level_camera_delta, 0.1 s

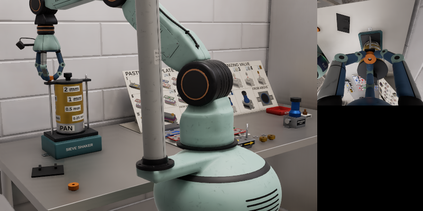R -393 170 1379, 1 100 -1, 2 1 100, 22, tips 0 -19 145, 16 9 145, -17 9 145. Base. Camera 460, 0 20 98, 100 0 0

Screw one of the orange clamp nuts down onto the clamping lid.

R498502500500555500485t500530481i469477473m532477474 B500500500
